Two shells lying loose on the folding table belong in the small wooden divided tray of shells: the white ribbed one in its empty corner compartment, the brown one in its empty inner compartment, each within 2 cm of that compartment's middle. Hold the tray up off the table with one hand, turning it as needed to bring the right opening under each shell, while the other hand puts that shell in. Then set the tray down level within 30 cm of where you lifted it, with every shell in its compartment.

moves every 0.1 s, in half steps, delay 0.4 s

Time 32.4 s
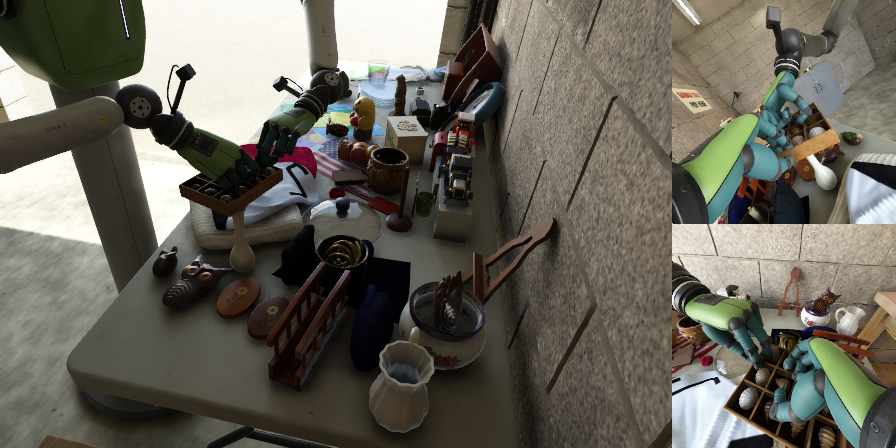C537 R457614446524584549589500455018t517523607i517568608m506543574r490540565l479539559e347586394 L468615456470585457540552575000t515460624i525445626m506444625r490457555l478458551e482537559

R472460415505512497500 L507500501500492500500
R474482412505516497500 L517498502498486501500e501514527
R476498415505518497500 L529500502498476501500e500526541
R477500417504518495500 L539502504498466501500e499528548
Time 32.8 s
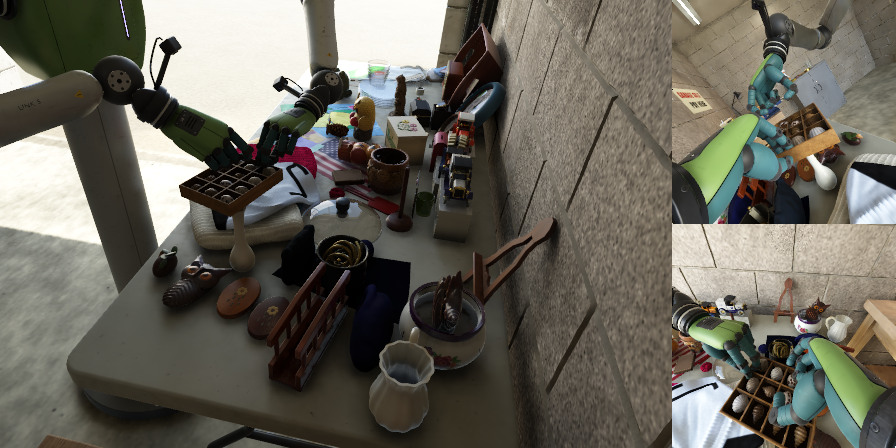C537 R453600438526584548589500454029t516517607i516577608m506543575r490540566l479539559e343577389 L468615456470585457540552575000t515460624i525445626m506444625r490457555l478458551e482537559

R480500435504514495500 L549500503498458501500e497530552
R487502455504508498500 L554500502498452501500e494540556
R494502476502504499500 L557500503498450501500e489556559
L558500502500450500500
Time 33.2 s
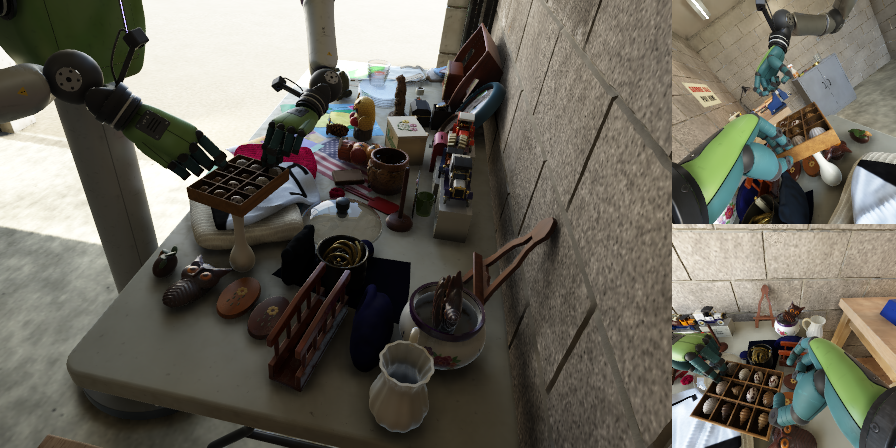C537 R448594419533581548583500444029t516516607i516577608m506543575r490540566l479539559e330572385 L472615456474585454532552579000t514460624i525446626m506444625r490457555l478458551e482540564

L558500502500450500500
L556500501497450499500
L558500502497448499500
L563500502499448498500
